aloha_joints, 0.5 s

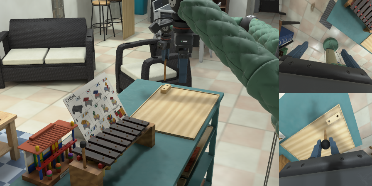R joints 98 87 -102 80 90 -86 30, 632 -888 274, -1 -1 -100, -61 -79 1, 26. L joints 119 62 -85 117 -63 110 -120, 590 316 636, 0 0 -100, 0 -100 0, 110. Torso joints 789. Base. Camera 644 1303 1003, 6 -91 -41, -100 -7 0
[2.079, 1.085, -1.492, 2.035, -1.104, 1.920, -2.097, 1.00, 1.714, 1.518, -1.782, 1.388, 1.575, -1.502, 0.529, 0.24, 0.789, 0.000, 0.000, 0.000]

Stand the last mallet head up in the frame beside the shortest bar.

[2.076, 1.084, -1.488, 2.036, -1.104, 1.921, -2.096, 1.00, 1.810, 1.494, -1.837, 1.598, 1.581, -1.540, 0.931, 0.00, 0.789, 0.000, 0.000, 0.000]
